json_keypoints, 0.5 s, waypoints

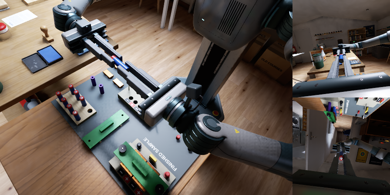R 618 -49 309, -3 100 0, -100 -3 0, 17. L 617 -2 311, 3 -100 0, -100 -3 0, 17. Camera 825 264 662, -44 -37 -82, -73 68 8
{"right": {"points": [622.0, -168.6, 309.0, 636.4, -48.1, 308.9, 599.5, -49.3, 308.9]}, "left": {"points": [612.7, 117.7, 310.7, 598.2, -2.8, 310.6, 635.1, -1.6, 310.5]}}

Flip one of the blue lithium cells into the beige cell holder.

{"right": {"points": [621.3, -169.4, 309.0, 644.2, -48.6, 308.9, 590.4, -50.4, 308.9]}, "left": {"points": [612.9, 118.6, 310.5, 607.0, -1.7, 310.4, 627.0, -1.0, 310.4]}}
